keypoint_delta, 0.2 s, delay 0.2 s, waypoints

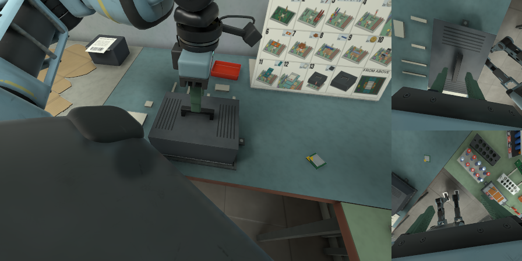R 306 83 -28, 0 100 0, 73 0 -69, 110. L 5 252 272, 0 100 0, -17 0 -99, 42. Base. Head 43 54. Camera 399, 0 81 59, 100 0 0

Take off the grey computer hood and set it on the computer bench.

R501500501 L500504500501499500500499500 B500500500
